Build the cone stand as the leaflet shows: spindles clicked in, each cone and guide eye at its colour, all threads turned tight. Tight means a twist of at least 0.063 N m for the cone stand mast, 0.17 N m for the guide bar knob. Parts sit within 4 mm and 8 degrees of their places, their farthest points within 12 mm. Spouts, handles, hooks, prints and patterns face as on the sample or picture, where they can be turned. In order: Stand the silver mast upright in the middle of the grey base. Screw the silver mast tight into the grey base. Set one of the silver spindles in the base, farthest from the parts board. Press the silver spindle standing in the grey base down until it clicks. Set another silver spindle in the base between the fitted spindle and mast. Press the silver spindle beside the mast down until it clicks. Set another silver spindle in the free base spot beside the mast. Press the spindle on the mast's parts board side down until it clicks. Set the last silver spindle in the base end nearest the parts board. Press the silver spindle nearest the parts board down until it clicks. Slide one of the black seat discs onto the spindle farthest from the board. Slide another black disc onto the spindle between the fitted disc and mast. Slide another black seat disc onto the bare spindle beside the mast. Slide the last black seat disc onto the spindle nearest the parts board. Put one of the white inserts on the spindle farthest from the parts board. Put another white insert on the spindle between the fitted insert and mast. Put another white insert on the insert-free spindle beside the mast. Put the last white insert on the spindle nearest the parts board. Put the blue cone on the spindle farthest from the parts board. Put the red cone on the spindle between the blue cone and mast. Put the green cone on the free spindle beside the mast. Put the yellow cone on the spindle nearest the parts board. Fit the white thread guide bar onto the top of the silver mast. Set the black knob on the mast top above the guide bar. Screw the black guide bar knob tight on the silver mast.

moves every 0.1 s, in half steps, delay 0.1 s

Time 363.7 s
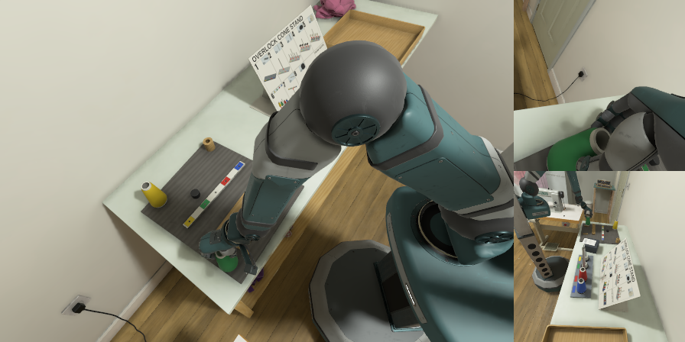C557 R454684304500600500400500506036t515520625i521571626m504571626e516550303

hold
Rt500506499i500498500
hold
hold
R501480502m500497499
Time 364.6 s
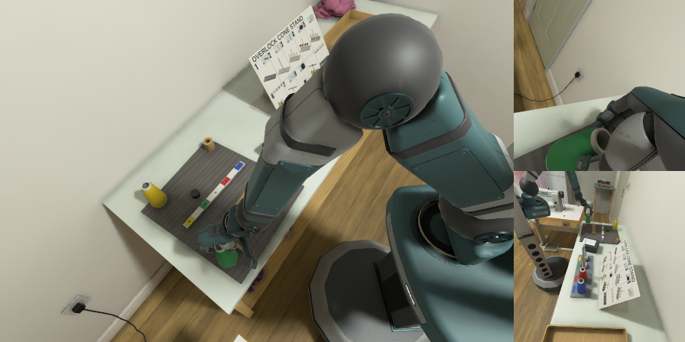C557 R455675306500600500400500509035t515521624i521572625m504571626e522545304

R544448570500518500500
R551460582501522498500t500506499
R553470589501524498500
R556478592500524500500
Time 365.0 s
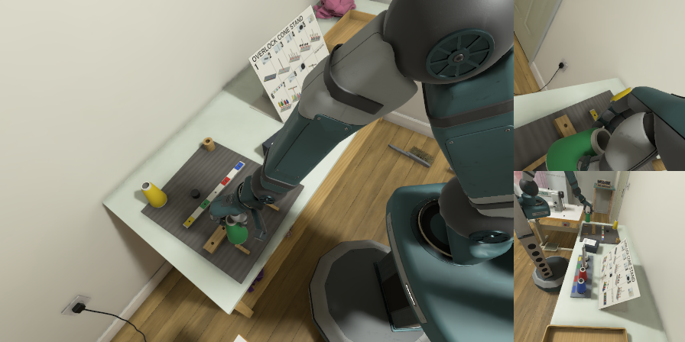C557 R465665321500600500403500523035t515521624i521572625m504571625e535536308

R558482592500526500500
R558484594500528500500
R557484596501528498500
R559484597502528499500
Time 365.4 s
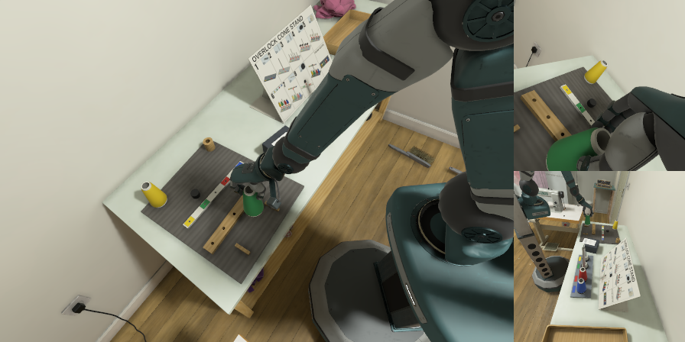C557 R477661340500600499409500542035t515521624i521572625m504571625e544532313

R561484597502528499500
R561484597502528499500
R559484597501528498500
R559486597501528498500
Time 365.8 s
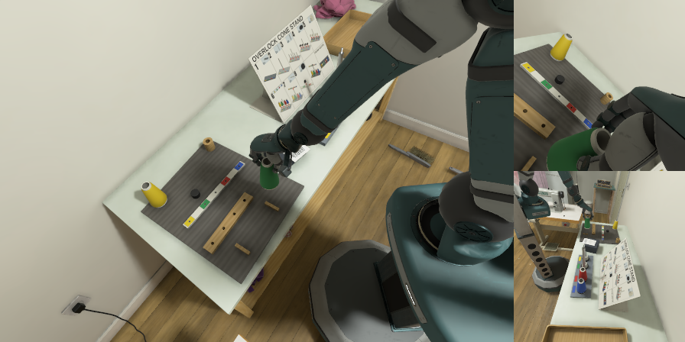C557 R489657359500600500420500560035t515521624i521572625m504571625e551530317

R561484597502528501500
R563484598502528501500
R562484595501526498500
R562484595501526498500
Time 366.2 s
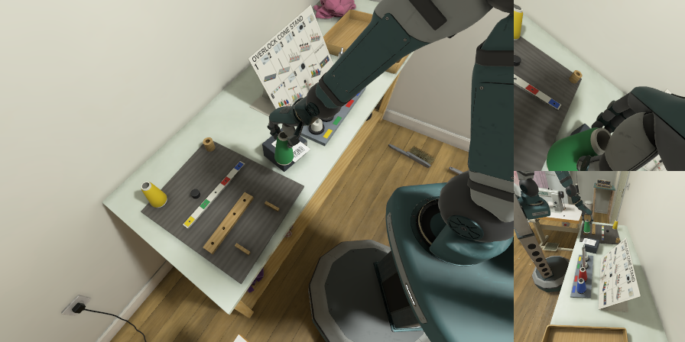C557 R501654379500600500434500575035t515521624i521572625m504571625e557530321

R561484597502526501500
R563484596502524501500
R563484596502522499500
R563484596501522498500
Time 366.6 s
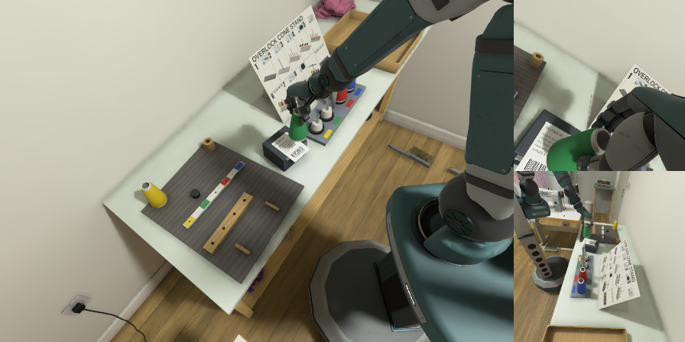C557 R514650398500600500449500586035t515521624i521572625m504571625e560530326

R562484595500522500500
R562486593502520501500
R562486593502518499500
R562490593501518498500
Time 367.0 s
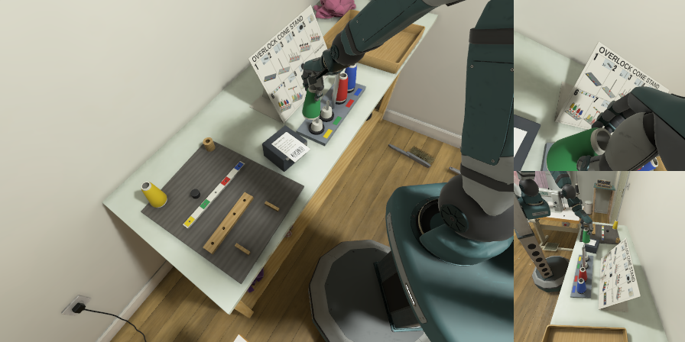C557 R526647418500600500463500593035t515521624i521572625m504571625e563532333

R563496591500518500500
R558508584502516501500
R550520576502512501500
R539536556502510501500
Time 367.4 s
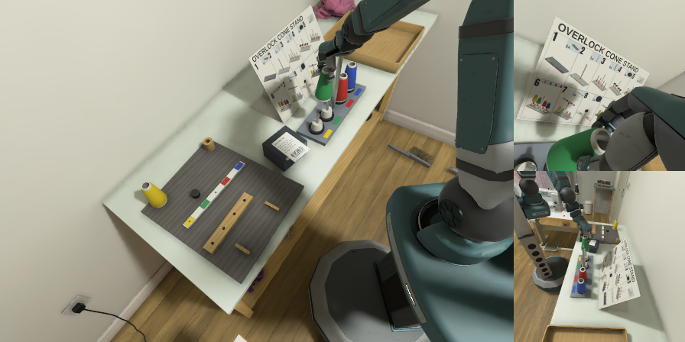C557 R538648436500600500475500597035t515521624i521572625m504571625e565537343

R527546538502506501500
R515544521
R508538508
R504522501500500500500
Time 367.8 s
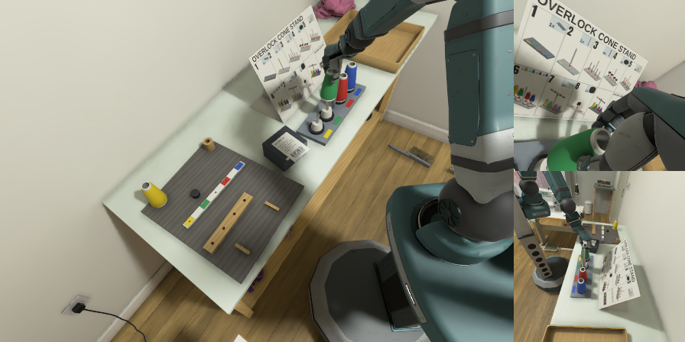C557 R543657444500600500479500598035t515521624i521572625m504571625e566544352

hold
hold
hold
hold
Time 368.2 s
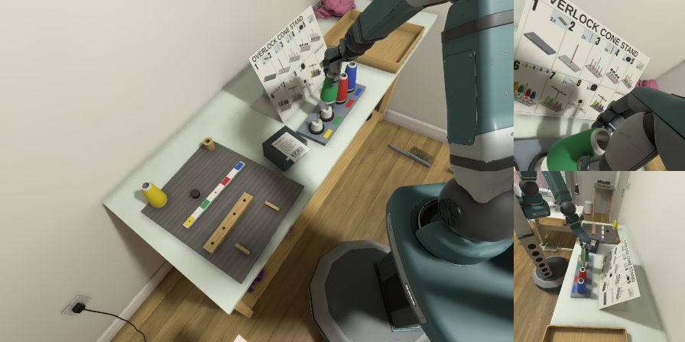C557 R543659444500600500479500598035t515521624i521572625m504571625e565545354

R500502500501498498500
R498506499501496498500
R498508499501496498500
R498510499501496498500
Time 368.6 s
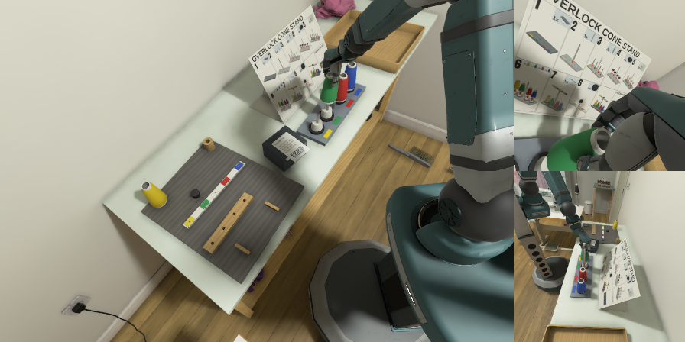C557 R543659444501600500478500598035t515521624i521572625m504571625e565545354

R500514500
R500518500
R500526500
R500536500
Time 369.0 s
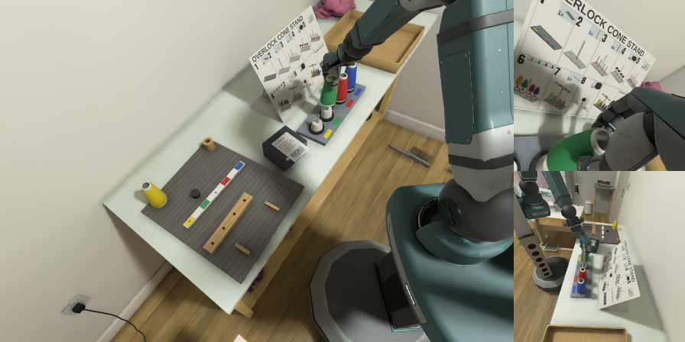C557 R543663444502600501476500597035t515521624i521572625m504571625e565547356

R500542500
R500546500
R500546500500500500500
R500544500
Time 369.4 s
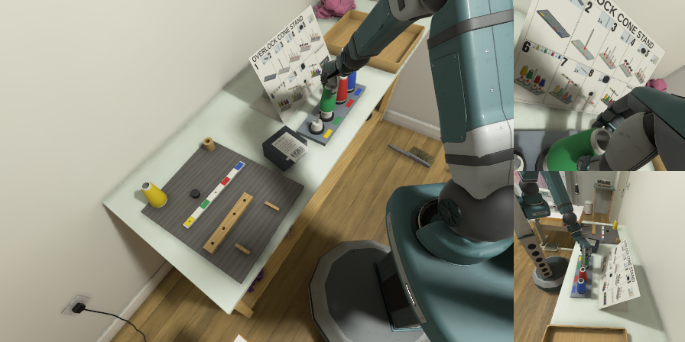C557 R543673444502600500476500597035t515521624i521572625m504571625e564552360

R500534500
R500524500t499505499i500498500m500498500
R501514498t500502500i500499500m500499500
Rt500499500i500501500m500501500
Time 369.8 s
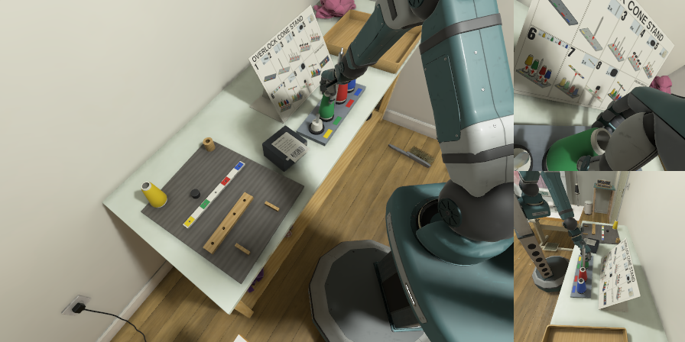C557 R543680444502600500476500597036t515521624i521572625m504571626e563556364

Rt500497500i500503500m500503500
Rt500495500i500505500m500505500
Rt500494500i500506500m500507500
Rt500496500i500504500
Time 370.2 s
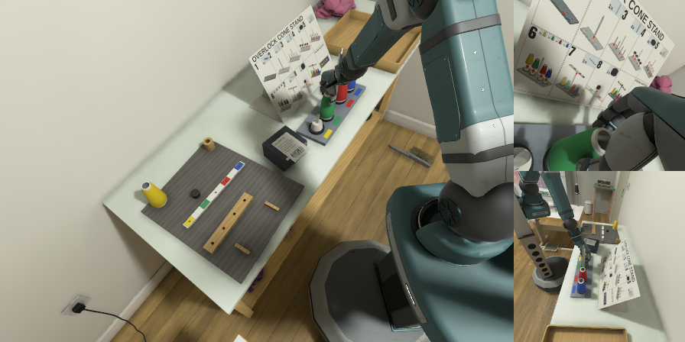C557 R543680444502600500476500597043t515517624i521576625m504575626e563557365

Rt500499500m500503500
hold
hold
R500480500
R500458500t500499500i500501500
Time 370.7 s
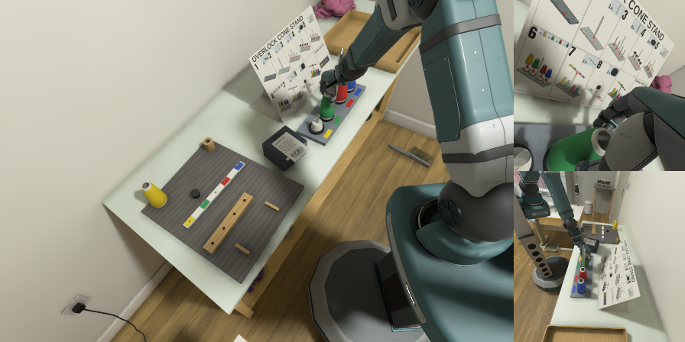C557 R543680444502600500476500597049t515515624i521578625m504579626e563557365

R497438497
R489430495500498500500
R473434486500494500500
R455446476498490499500
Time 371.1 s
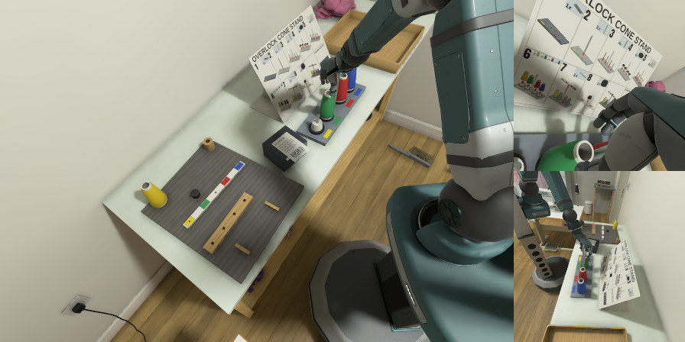C557 R541666443502600501475500597050t515514624i521579625m504579626e564550358

R433458464498486499500
R417470455500482500500
R406482448500480500500
R402492447499480502500
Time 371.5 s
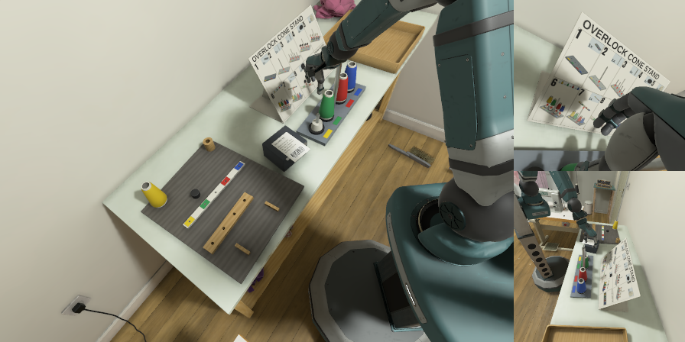C557 R526658435502600501464500593050t515514624i521579625m504579626e560544350

R400498446499480502500
R400500447499478502500
R400502447500478500500
R401502445500480500500
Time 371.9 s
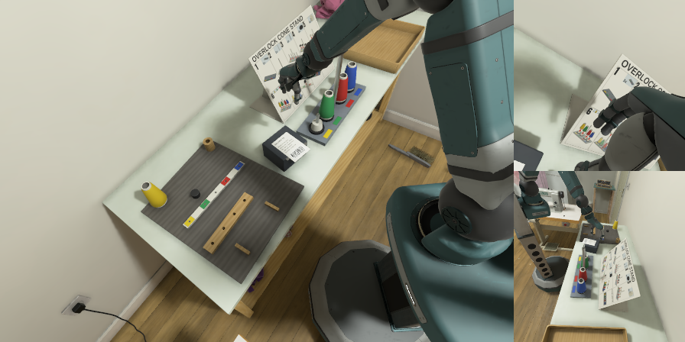C557 R505657423502600501450500586050t515514624i521579625m504579626e553542346

R401502445498480501500
R399502444499480502500
R398502446499480502500
R401500445500480500500
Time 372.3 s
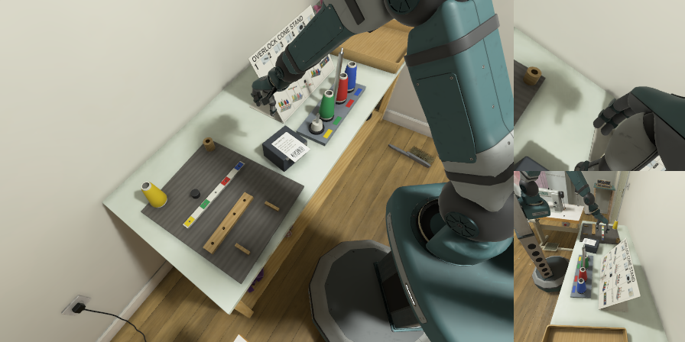C557 R487658413501600501438500579050t515514624i521579625m504579626e545543342

R401500445500480500500
R401502445500480500500
R401502445499482502500
R401502445499482502500
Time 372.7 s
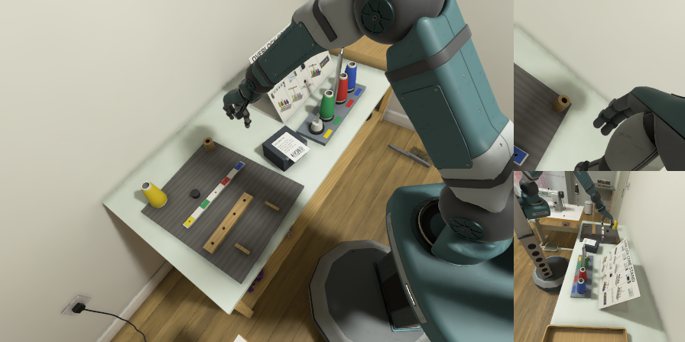C557 R464658401502600501426501567050t515514624i521579625m504579626e536546339

R403502445500482500500
R403502443500482500500
R403502443499484502500
R403500445499484502500
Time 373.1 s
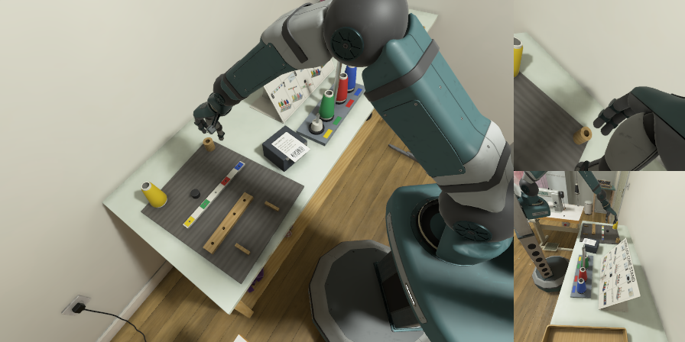C557 R443659389501600501417501556050t515514624i521579625m504579626e526551336

R403500445499484502500
R403502445499484502500
R403502445499486502500
R403502445499486502500
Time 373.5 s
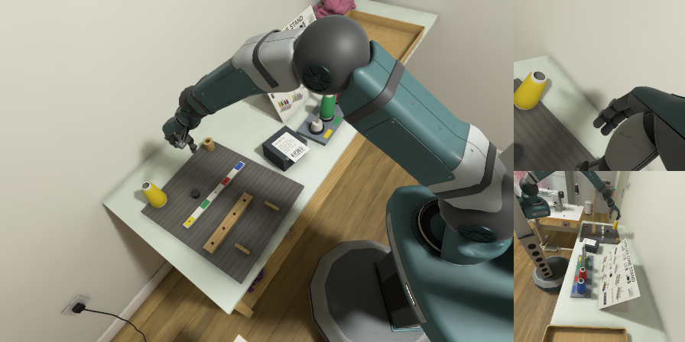C557 R422659378501600500411501546050t515514624i521579625m504579626e516559332

R405504446499486502500
R405510446499488502500
R408520449499488502500
R415532453499490502500
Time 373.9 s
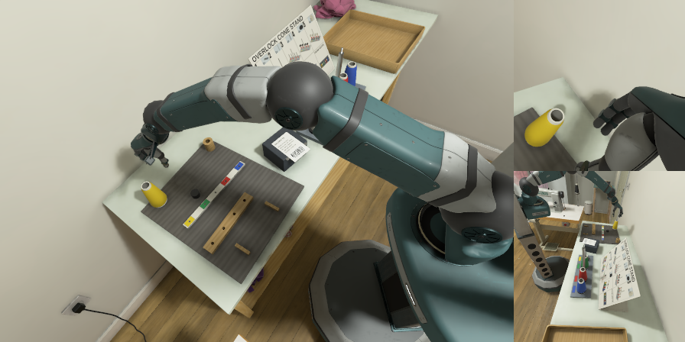C557 R401660367501600500407501537050t515514624i521579625m504579626e506572329

R434544462499492502500
R451550473501494502500
R473548485
R486540492499498502500
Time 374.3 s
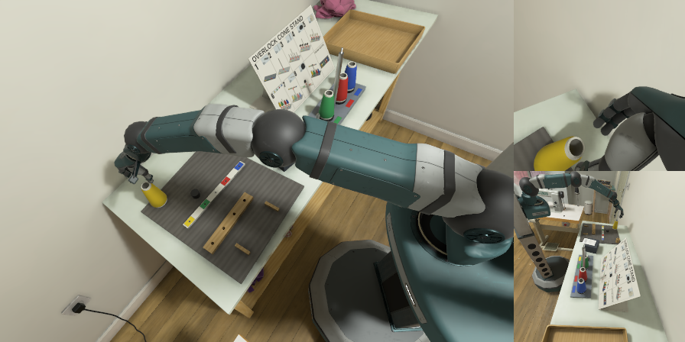C557 R388670359501600500405500532050t515514624i521579625m504579626e498592326

R495522497
hold
hold
hold
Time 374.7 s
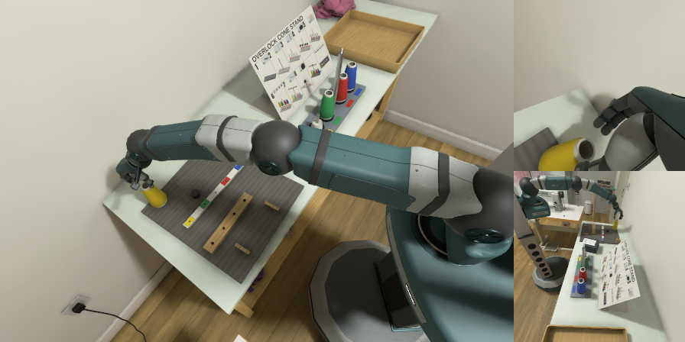C557 R387674359500600500405500532050t515514624i521579625m504579626e497598326

R502510501500500500500
R502522501
R502534501
R502538501
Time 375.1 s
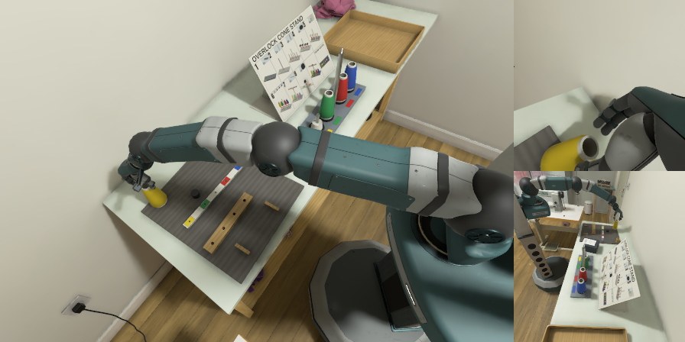C557 R387678359500600500405500532050t515514624i521579625m504579626e496599326

R500532500
R500524500
hold
hold
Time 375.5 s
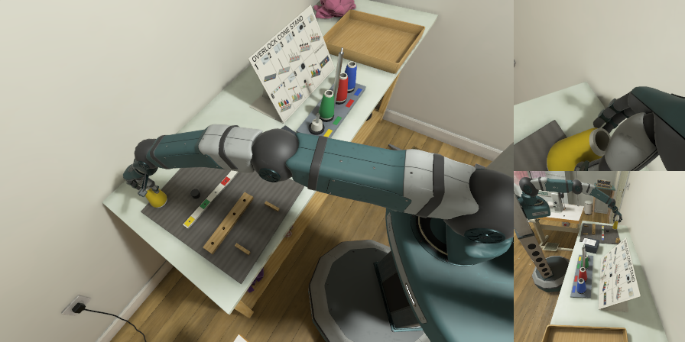C557 R388684359500600500405500532050t515514624i521579625m504579626e496605326

hold
R500500500t500505500i500495500m500494500
hold
Rt500505500i500495500m500494500
Rt500504500i500495500m500494500
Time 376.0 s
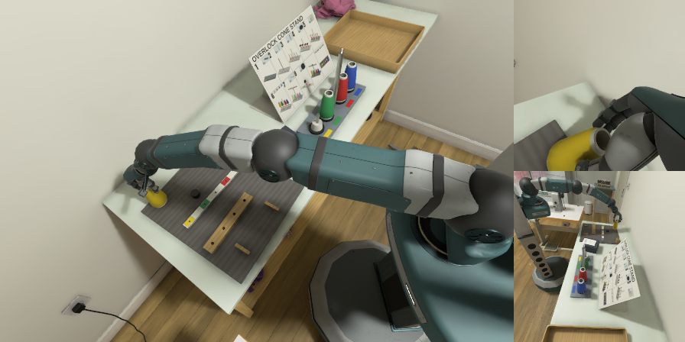C557 R387684359500600500405500532043t515517624i521576625m504575626e496605326

Rt500504500i500495500m500494500
Rt500504500i500496500m500494500
Rt500502500i500499500m500499499
Rt501506499i500498500m500498499
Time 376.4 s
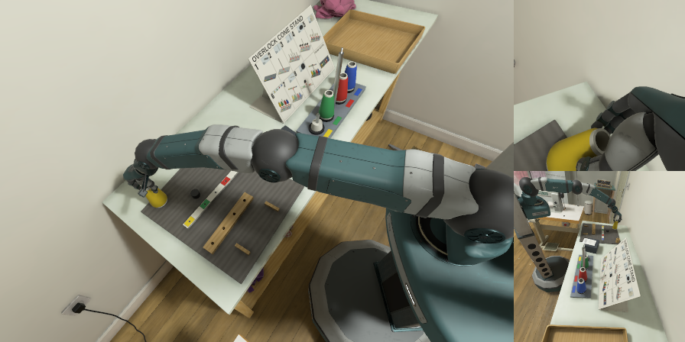C557 R387684359500600500405500532036t515519625i521571625m504570626e496605326

hold
Rt500507499i500496499m500496499
hold
hold
R501480502
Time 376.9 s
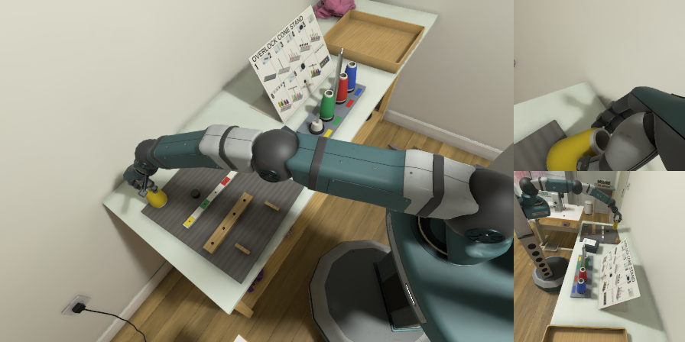C557 R388684359500600500405500532035t515520625i521571625m504570626e496605326

R507458504
R520442510500502500500
R537436518500504500500
R559438528500508500500
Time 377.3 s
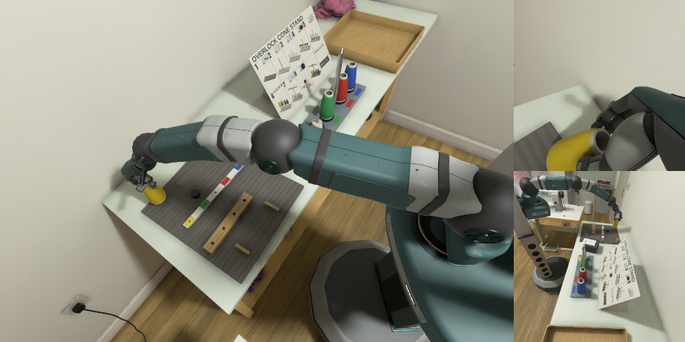C557 R389677360500600500405500532035t515520625i521571625m503570626e497596327

R579446538500510500500
R590458543500512500500
R595470546499512498500
R597478547499512498500
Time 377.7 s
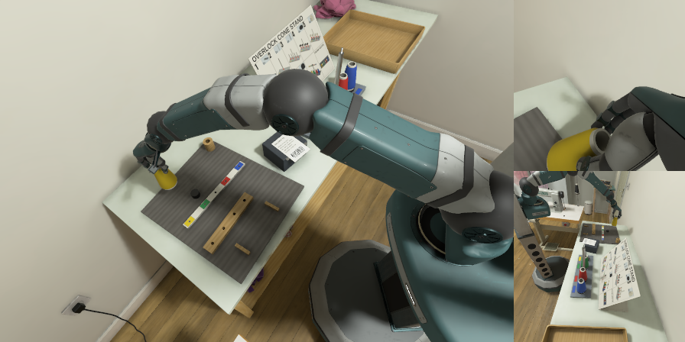C557 R405665367499600500408499539035t515520625i521571625m503570626e506572329

R599482549501514498500
R599484549501514498500
R599484549501514498500
R598484551499516498500
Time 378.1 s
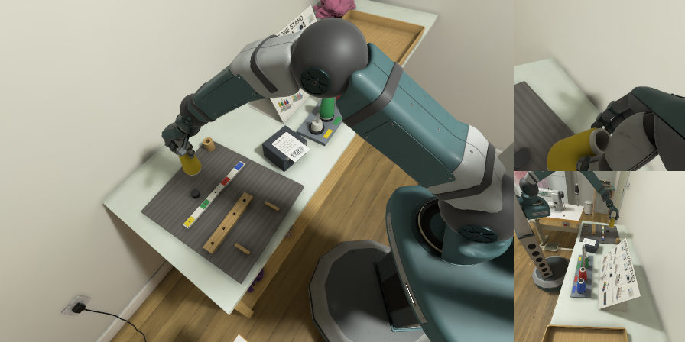C557 R426661377499600500412499548035t515520625i521571625m503570626e517558332

R598482551499516498500
R599482549501516498500
R601484550500518500500
R601484550500518500500
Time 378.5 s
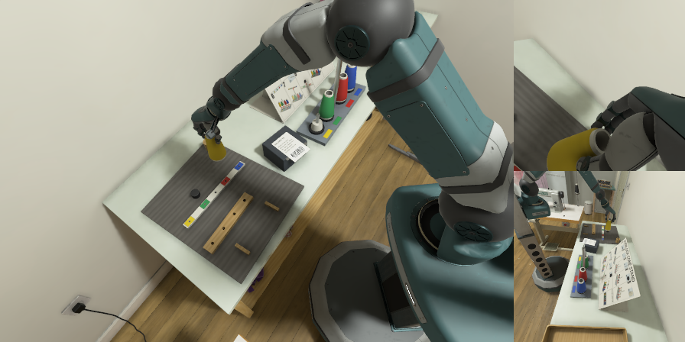C557 R447657387500600500419500558035t515520625i521571625m503570626e528548334

R598484551501518498500
R598482551499520498500
R601482550499520498500
R601484550501520498500
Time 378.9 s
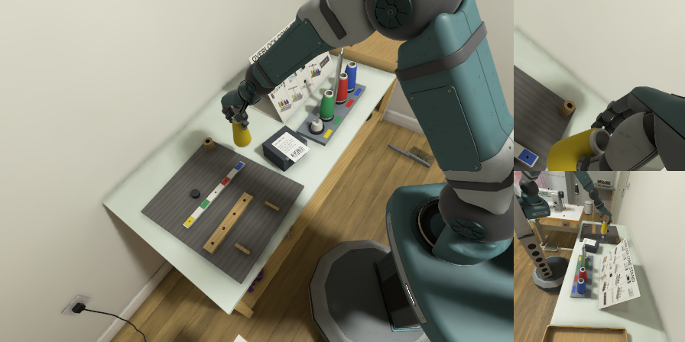C557 R468654398500600500428500569035t515520625i521571625m503570626e539542335

R600484552500520500500
R600482552500522500500
R601482550500522500500
R601482550501522498500
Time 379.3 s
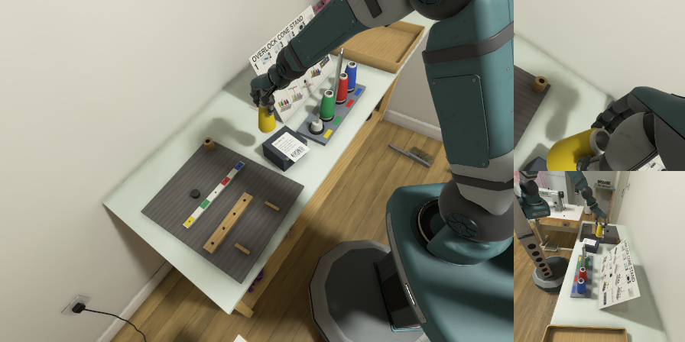C557 R489650408500600500440500580035t515520625i521571625m503570626e549538335

R603484550501522498500
R602488552501522498500
R601494550501522498500
R595506546500522500500
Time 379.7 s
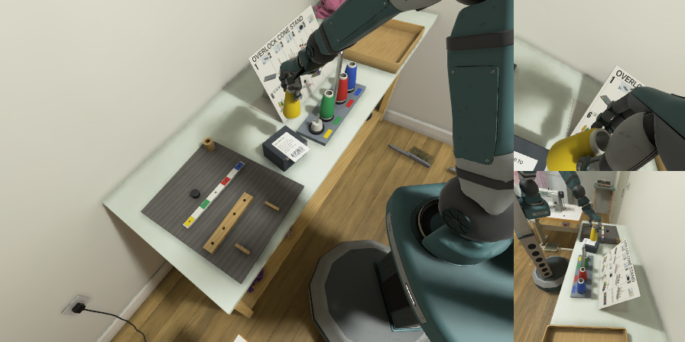C557 R511647418500600500454500589035t515520625i521571625m503570626e557535336

R588520542500520500500
R568534533501514498500
R548544523501508498500
R527546514501506498500
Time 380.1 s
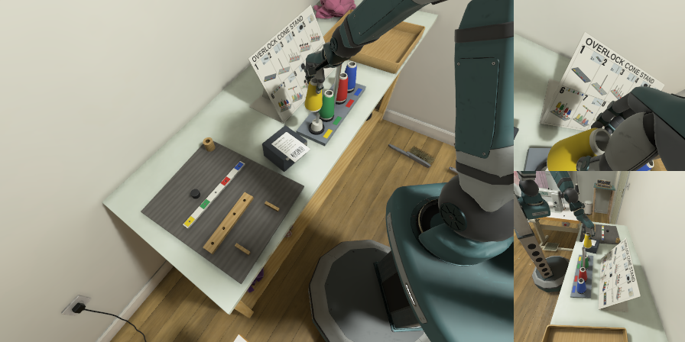C557 R528651427500600500467500594035t515520625i521571625m503570626e562537341

R513540506
R506522502
hold
hold
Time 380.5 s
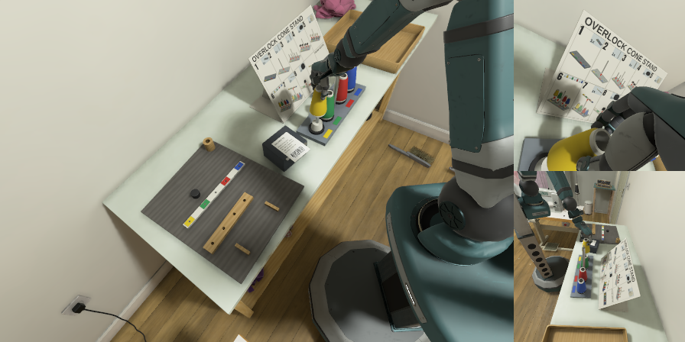C557 R532659428500600500469500595035t515520625i521571625m503570626e562540346

hold
R499506502
R499512502499498498500
R499516502
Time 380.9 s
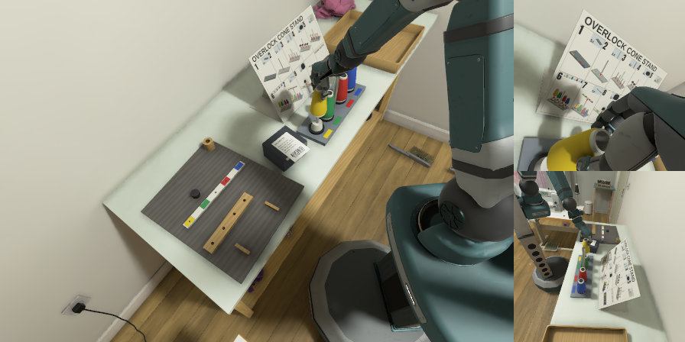C557 R532659428500600500469500595035t515520625i521571625m503570626e562540347

R498518499
R500526500
R500536500
R500542500
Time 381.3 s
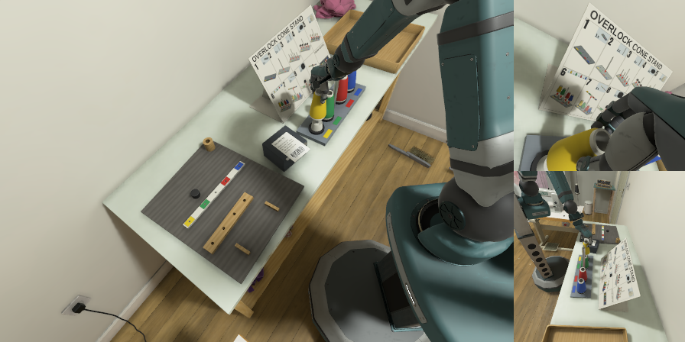C557 R532664428501600499468501595035t515520625i521571625m503570626e561543350

R500546500
R500546500
R500544500
R501538498
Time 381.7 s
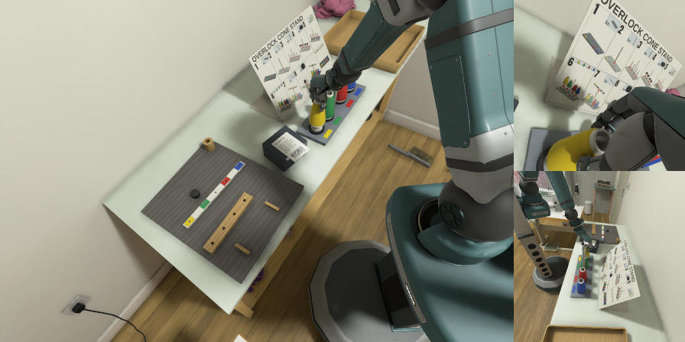C557 R532673429501600499468501595035t515520625i521571625m503570626e559548355

R501528498t499505499i500498499m501498499
R500514500t500502500i500499500m500499500
Rt500499500i500501500m500501500
Rt500497500i500503500m500503500
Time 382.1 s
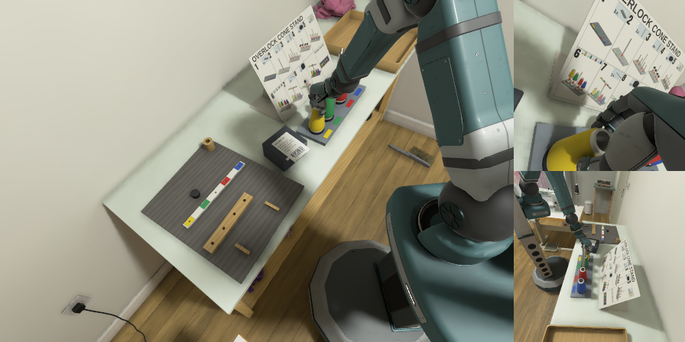C557 R532680429501600499468501595036t515519625i521571625m504570626e558552359

Rt500495500i500505500m500506500
Rt500494500i500507500m500510500
Rt500497500m500507500
Rm500503500
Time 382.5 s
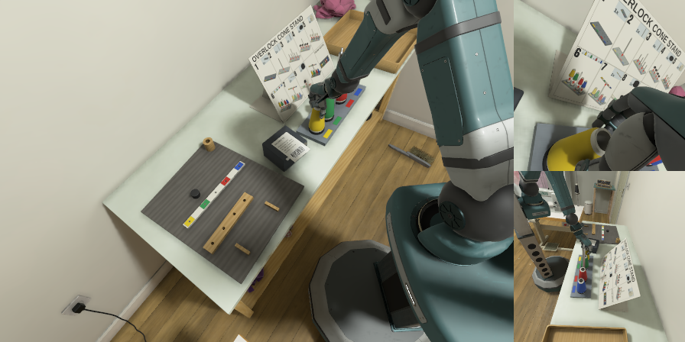C557 R532680429501600499468501595046t515515625i521576625m504576626e558552359

Rt500501500
hold
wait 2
R500486500
R500470500
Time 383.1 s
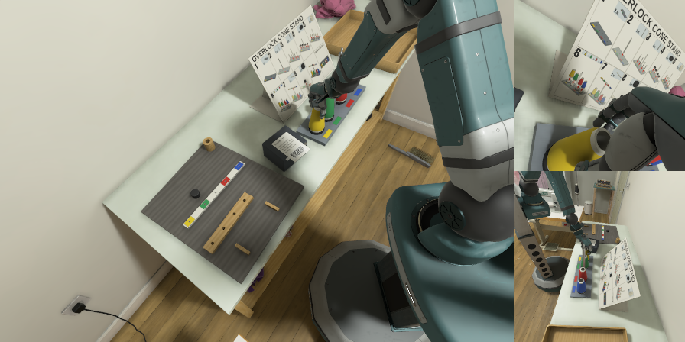C557 R532680429501600499468501595049t515515625i521579625m504579626e558552359

R501462498
R501464498
R500478500
hold
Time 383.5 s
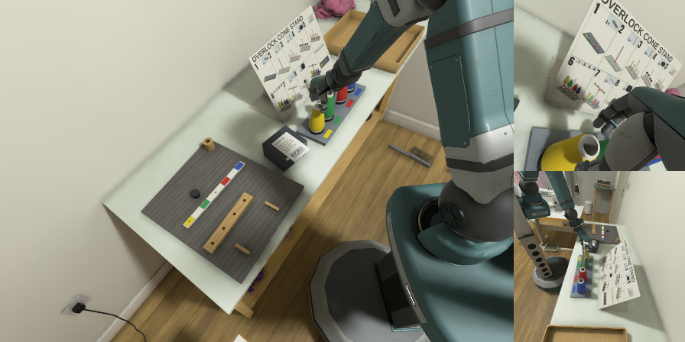C557 R532672428501600500468501595049t515515625i521579625m504579626e559548355

hold
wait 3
Rt500497500i499504501m500495498
Rt500489501i497513502m501479487
R500498500t501480500i496521500m502467467
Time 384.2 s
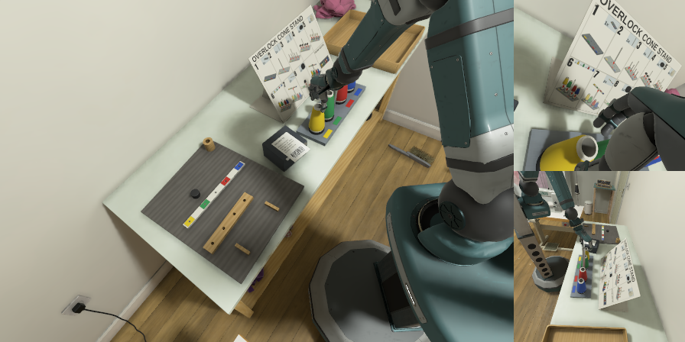C557 R532672429501600499468501595050t515513625i521581626m504576624e559547354

Rt500477498i495521497m502472458
Rm502485467
Rt500491498m501497481
Rm500499492
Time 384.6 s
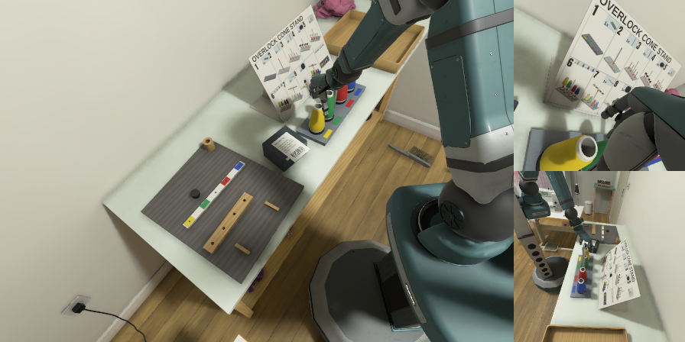C557 R532672429501600499468501595069t515490624i515604624m506543581e559547354

Rm500500495
Rm500500498
hold
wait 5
R481494487499498502500t500507502i500488502
